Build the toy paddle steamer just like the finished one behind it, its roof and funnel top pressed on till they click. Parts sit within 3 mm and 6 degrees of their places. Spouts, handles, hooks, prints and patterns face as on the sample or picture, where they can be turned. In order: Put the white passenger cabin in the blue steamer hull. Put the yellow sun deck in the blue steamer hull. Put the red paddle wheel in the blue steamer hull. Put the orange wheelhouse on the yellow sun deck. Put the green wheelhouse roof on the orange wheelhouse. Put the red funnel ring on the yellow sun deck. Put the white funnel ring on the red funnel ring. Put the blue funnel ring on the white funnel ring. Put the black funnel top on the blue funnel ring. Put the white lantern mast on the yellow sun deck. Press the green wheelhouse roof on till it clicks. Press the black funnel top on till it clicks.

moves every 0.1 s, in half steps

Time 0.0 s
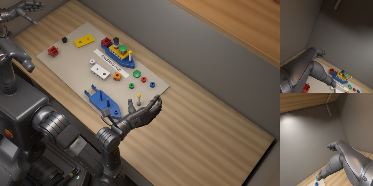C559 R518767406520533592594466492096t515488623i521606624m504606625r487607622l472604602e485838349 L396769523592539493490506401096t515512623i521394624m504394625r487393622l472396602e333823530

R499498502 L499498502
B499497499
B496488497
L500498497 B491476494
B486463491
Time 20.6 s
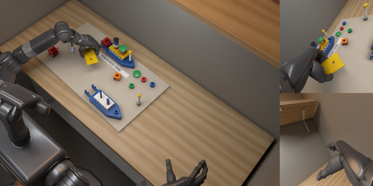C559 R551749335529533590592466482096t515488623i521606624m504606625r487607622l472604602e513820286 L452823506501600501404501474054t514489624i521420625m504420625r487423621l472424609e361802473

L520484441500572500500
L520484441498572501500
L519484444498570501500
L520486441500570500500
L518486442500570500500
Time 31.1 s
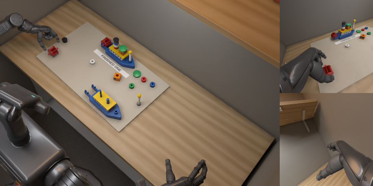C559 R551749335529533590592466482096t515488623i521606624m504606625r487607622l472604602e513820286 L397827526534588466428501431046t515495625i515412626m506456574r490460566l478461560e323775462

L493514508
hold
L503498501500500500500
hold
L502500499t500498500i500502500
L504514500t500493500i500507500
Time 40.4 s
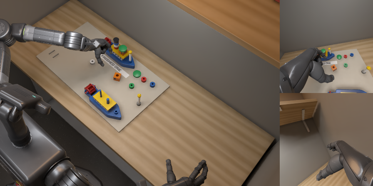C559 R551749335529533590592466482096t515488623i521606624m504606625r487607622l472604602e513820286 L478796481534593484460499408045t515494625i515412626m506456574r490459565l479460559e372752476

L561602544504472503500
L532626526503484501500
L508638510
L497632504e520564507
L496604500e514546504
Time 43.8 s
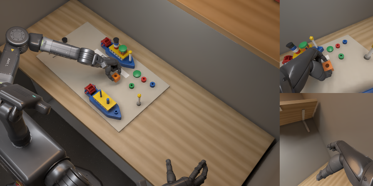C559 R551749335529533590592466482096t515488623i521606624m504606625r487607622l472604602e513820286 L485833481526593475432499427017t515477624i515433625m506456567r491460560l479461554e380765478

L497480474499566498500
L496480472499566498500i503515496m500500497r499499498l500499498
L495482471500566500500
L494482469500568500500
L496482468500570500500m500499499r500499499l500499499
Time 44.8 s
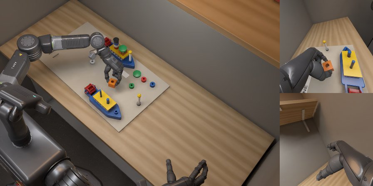C559 R551749335529533590592466482096t515488623i521606624m504606625r487607622l472604602e513820286 L483824465486593466407500537018t515477624i516434626m506455563r490457556l478458551e392776477

L496482468500570500500e575500475
L495482466500570500500e578496471
L495482466500570500500e577492466
L492482465500568500500
L492480465500568500500
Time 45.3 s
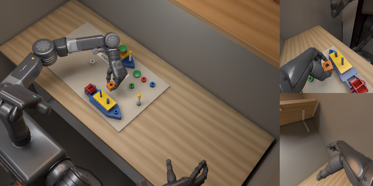C559 R551749335529533590592466482096t515488623i521606624m504606625r487607622l472604602e513820286 L481821457470593479443500582018t515477624i516434626m506455563r490457555l478458551e411776470

L492480465500568500500
L492482465502568499500
L491482464500568500500
L491482464501568502500e556480453
L491482464501570502500e554466452
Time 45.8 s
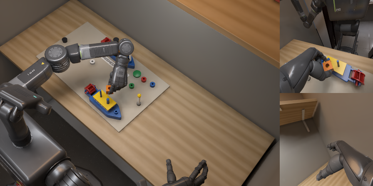C559 R551749335529533590592466482096t515488623i521606624m504606625r487607622l472604602e513820286 L480817450464593499497500600018t515477624i516434626m506455563r490457555l478458551e426773460

L492482465502568499500e546442454
L490486465500568500500e537430452
L488488466500568500500e535430451
L489492467500564500500e528444455
L491500471500556500500e522466465
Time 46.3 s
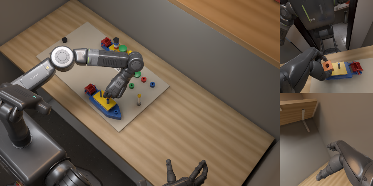C559 R551749335529533590592466482096t515488623i521606624m504606625r487607622l472604602e513820286 L478814443468593518548500588018t515477624i516434626m506455563r490457555l478458551e434758449

L493508479500544500500e513488479
L493512488498528501500e509506491
L495508496
hold
Lt502486497i501515495
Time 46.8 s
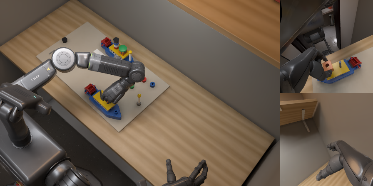C559 R551749335529533590592466482096t515488623i521606624m504606625r487607622l472604602e513820286 L478816439474593525570500572018t515477624i516434626m506455563r490457555l478458551e436757446

hold
hold
L498500501
L498502501502498504500e510496485
L498506501
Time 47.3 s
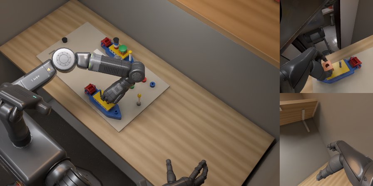C559 R551749335529533590592466482096t515488623i521606624m504606625r487607622l472604602e513820286 L478816439474593525569500572018t516477624i515434625m506455563r490457555l478458551e437757446

L498510501
L496516502
L496522502e500520504
L496528502e502532508
L497536499e502540508
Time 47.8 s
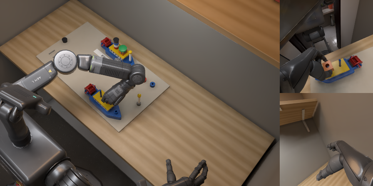C559 R551749335529533590592466482096t515488623i521606624m504606625r487607622l472604602e513820286 L478821439472593525569501573018t516477624i515434625m506455563r490457555l478458551e437761446

L497532499e501536506
L497524499e502530504
L497512499
hold
Lt499486497
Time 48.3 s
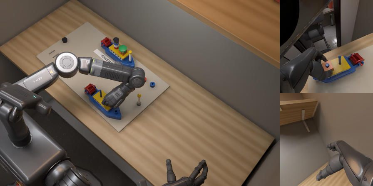C559 R551749335529533590592466482096t515488623i521606624m504606625r487607622l472604602e513820286 L478826439472593525569501573018t516478624i515434625m506455563r490457555l478458551e437767447

hold
L498498501
Lt500491498i502509498
L498500501t500499500i500502500
Lt501501500i500499500
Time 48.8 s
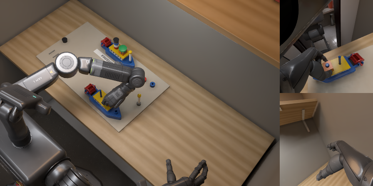C559 R551749335529533590592466482096t515488623i521606624m504606625r487607622l472604602e513820286 L478826439472593525569501573020t516479624i515433626m506455563r490457555l478458551e437767447

Lt501501500i500499500
L497498499t500502500i500498500
L497494499t500502500i500498500
L498484501500498500500t500507500i500491500m500501503r500502502l500501502
L500464504499496498500t500511500i500486500m500501507r500501503l500501503e502472495
L504446511498484496500t499515500i500483500m500502507r500502507l501502506e499456494
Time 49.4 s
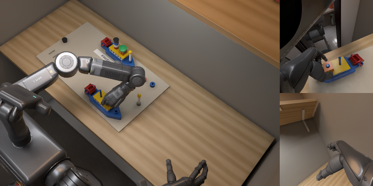C559 R551749335529533590592466482096t515488623i521606624m504606625r487607622l472604602e513820286 L478825439472593525568501573028t516484624i515426626m506456565r490458557l478459552e437765447

L513438523501464493500t499514500i500485500m500500506r500500505l500501504e496464500
L520446537501446490500t499508500m500500504r500501503l500500502
L524468544500438488500t500503500m500499503r500500502l500500502e487518521
L523488546499434487500m500500502e479534532
L523502546499434487500r500500502
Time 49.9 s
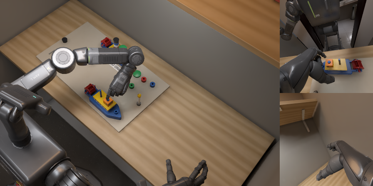C559 R551749335529533590592466482096t515488623i521606624m504606625r487607622l472604602e513820286 L483814447471595513532497595051t515499625i515408626m506456573r490459563l478460557e434763450

L523506546499434487500r500500502l500500502
L524510544500434488500
L523512542500434488500r500501501l501500501
L522514545501434486500r500501501
L522514545501434486500e447504545
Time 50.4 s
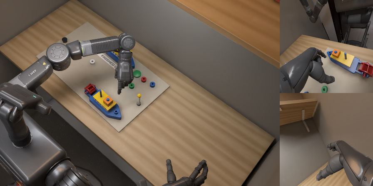C559 R551749335529533590592466482096t515488623i521606624m504606625r487607622l472604602e513820286 L490817458478598498476496597051t515499625i515408626m506457574r490460566l479460559e426767459

L522516545501434486500l500501500e445508544
L521516543502434487500e441510542
L521514543503434489500
L522514540506434490500
L525514541510434492500
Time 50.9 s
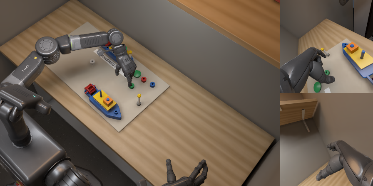C559 R551749335529533590592466482096t515488623i521606624m504606625r487607622l472604602e513820286 L496821468490599492427498569051t515499625i515408626m506457574r490460566l479461559e413769468

L524514539511434496500e466482517
L524512539512434498500e480470509
L524514539513434499500
L525514541513434499500
L525514541512434498500
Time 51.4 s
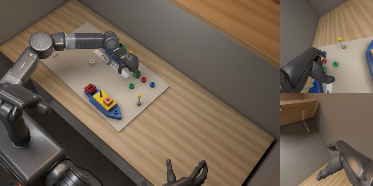C559 R551749335529533590592466482096t515488623i521606624m504606625r487607622l472604602e513820286 L503825478494600498402494519051t515499625i515408626m506457574r490460566l479461559e408763470

L526514538512434498500
L525516541513432499500
L526518538513434499500e548472467
L527520540513434499500e551496468
L526524538512436498500e553518471
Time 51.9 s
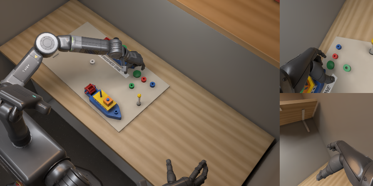C559 R551749335529533590592466482096t515488623i521606624m504606625r487607622l472604602e513820286 L509829487494600505405495469051t515499625i515408626m506457574r490460566l479461559e416757464

L521528534511442499500e547534474
L516530525509456500500e540540478
L509526516506474499500e527536487
L501516506504488498500e513520495
L498502501502496499500e504506498
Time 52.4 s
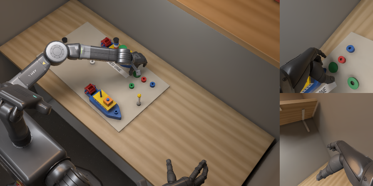C559 R551749335529533590592466482096t515488623i521606624m504606625r487607622l472604602e513820286 L514836494492599509423500437051t515499625i515408626m506457574r490460566l479461559e424764460

L497496499
hold
L497500499t500499500
L497512499t500493500i500505500
L497528499t500489500i500510500e497530504
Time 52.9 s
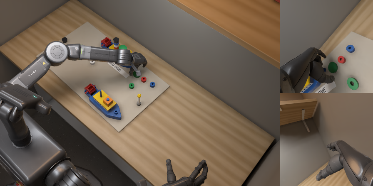C559 R551749335529533590592466482096t515488623i521606624m504606625r487607622l472604602e513820286 L514837494492599509423500436049t515497625i515410626m506457574r490460566l479461559e424765460

L497536499t500489500i500510500e498542505
L496536500t500490500i500510500e498542505
L496522502t500490500i500511500e501526502
Lt500491500i500507500e500512500
Lt500497500i500506500
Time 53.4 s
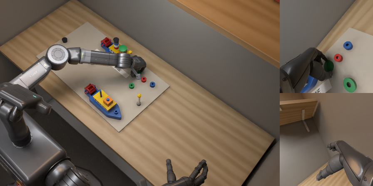C559 R551749335529533590592466482096t515488623i521606624m504606625r487607622l472604602e513820286 L514844494492599509423500436025t515481625i515425626m506457574r490460566l479461559e424772461

Lt500501499i500505499
Lt501497499i501510498m500500498r500499498l500499499
L495492496500498500500t501490498i502512497m500500497r500500497l501500497
L490474485500496500500t501488498i501510498m500500497l501499497
L477454467500494500500t501486498i501510498m500500497r500500497
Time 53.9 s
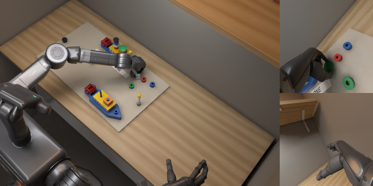C559 R551749335529533590592466482096t515488623i521606624m504606625r487607622l472604602e513820286 L513843493492599509424500435025t515483624i515429625m506457571r491460563l479461557e423771462

L458442441500490500500m500500497r500500497l500500498
L443440417500488500500t500488498m500500497l500500498
L433442404500484500500i501511498m500500497r500500497l500500498e460424511
Re500500500 L431446399500484500500e467428502
L431448396498482501500t501488498m500500497r500499497l500499498e471436498
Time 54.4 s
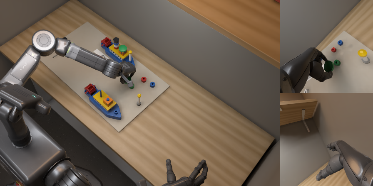C559 R551749335529533590592466482096t515488623i521606624m504606625r487607622l472604602e513820286 L499828471491599509432501427024t515482624i515428625m507457566r491460559l479460554e413754465

L431450396498484501500e479440491
L432448398498484501500e485442485
L431452399498484501500m500499498r499499499l500499498e492448482
L432456401498482501500e497452479
L440470412499484503500
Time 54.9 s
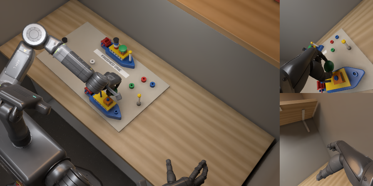C559 R551749335529533590592466482096t515488623i521606624m504606625r487607622l472604602e513820286 L483817447491599507443501418025t515482624i515428625m507456563r490458557l478459551e409741462

L458494436499490503500m500499499r500499499
L474510462499494503500
hold
L495504496
hold
hold
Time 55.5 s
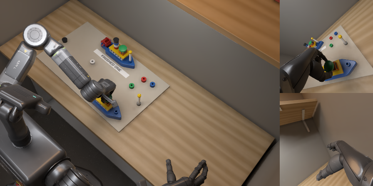C559 R551749335529533590592466482096t515488623i521606624m504606625r487607622l472604602e513820286 L478818440489599507446500416025t515482624i515428625m507455562r490458556l478458551e411739460

hold
hold
L499500503497500499500
L499504503
L499506503
L498508501
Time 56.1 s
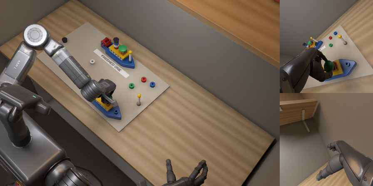C559 R551749335529533590592466482096t515488623i521606624m504606625r487607622l472604602e513820286 L478819440490599506446499416025t515482624i515428625m507455562r490458556l478458551e411740461

L498508501
L498508501
L498508501
hold
hold
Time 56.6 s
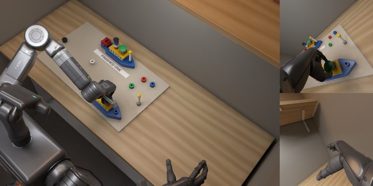C559 R551749335529533590592466482096t515488623i521606624m504606625r487607622l472604602e513820286 L478821440490599506446499416025t515482624i515428625m507455562r490458556l478458551e412741461

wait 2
L498500501t500493499i501507499
Lt500499500i500501500
Lt500501500i500499500
L498498501t500501500i500499500
L498496501t500502500i500498500
